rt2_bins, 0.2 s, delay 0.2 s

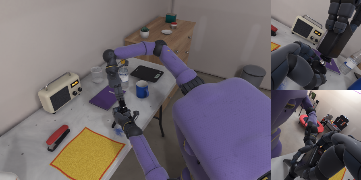R 467 -382 199, -13 13 -98, 18 98 11, 52, tips 18 6 106, 26 73 106, 7 73 106. L 455 -365 100, -44 -84 -30, -89 47 0, 35, tips 19 -17 105, 26 -68 106, 7 -68 106. Camera 591 376 812, -21 -77 -61, -97 26 0

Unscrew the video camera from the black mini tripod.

0 128 128 129 128 128 128 115 128 103 132 128 145 131 128 138 129 128 128 128 128 128 128 191 128 128 128 128 128 128 128 128 128
